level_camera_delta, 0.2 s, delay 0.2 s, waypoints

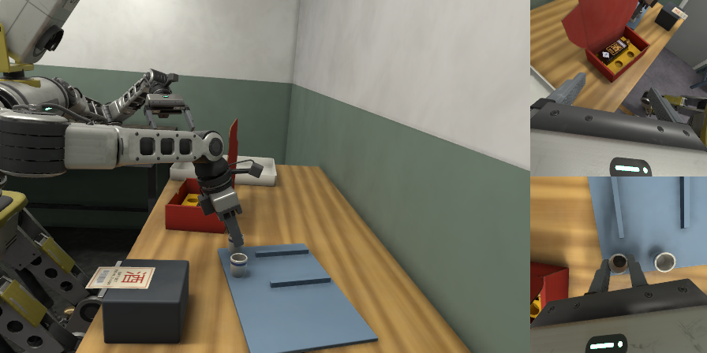R -37 357 729, 33 94 11, 33 0 -94, 31. L -269 209 1152, 44 62 -65, -83 0 -56, 110. Base. Camera 411, 2 29 96, 100 -7 0

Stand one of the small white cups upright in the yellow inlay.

R487458500500500500490 L499500499 B500500500
